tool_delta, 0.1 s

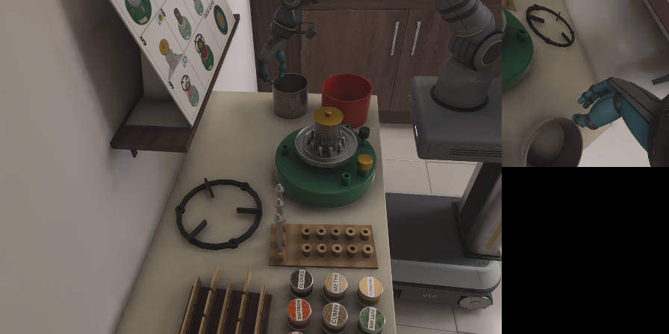R 13 625 954, 15 99 6, -91 16 -38, 21, tips 13 23 105, 20 56 105, 6 57 106. Base. Camera 775, -6 71 70, 100 9 0

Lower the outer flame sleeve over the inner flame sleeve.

R474500530501500502501t500500500i500500500m500500500
